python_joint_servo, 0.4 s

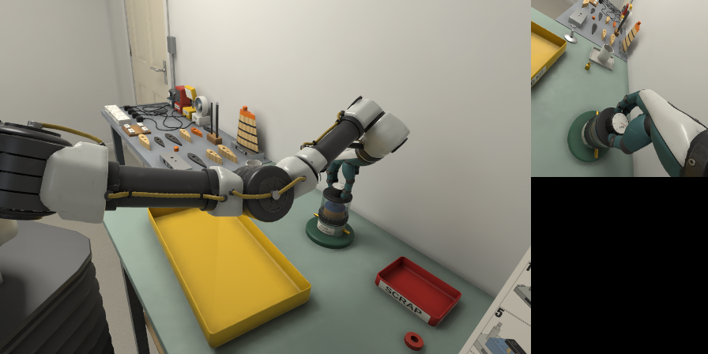R joints 62 51 48 60 -96 -56, 513 -599 150, 0 1 -100, 86 51 0, 38, tips 15 20 124, 24 73 125, 6 73 125, -10 43 56, -22 42 51. Torso joints 319. Base. Camera -242 -537 552, 87 16 -47, 22 -97 8
arm.servo_j([1.081, 0.886, 0.846, 1.042, -1.679, -0.972])
arm.gripper.move(0.038)
arm.move_thumb(0.015, 0.020, 0.124)
arm.move_index(0.024, 0.073, 0.125)
arm.move_middle(0.006, 0.073, 0.125)
arm.move_ring(-0.010, 0.043, 0.056)
arm.move_little(-0.022, 0.042, 0.051)
torso.move(0.319)
base.move(0.000, 0.000, 0.000)

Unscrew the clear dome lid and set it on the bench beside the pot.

arm.servo_j([0.975, 0.917, 0.976, 1.085, -1.622, -0.824])
arm.gripper.move(0.051)
arm.move_thumb(0.015, 0.013, 0.124)
arm.move_index(0.024, 0.078, 0.125)
arm.move_middle(0.006, 0.080, 0.125)
arm.move_ring(-0.010, 0.042, 0.058)
arm.move_little(-0.022, 0.041, 0.053)
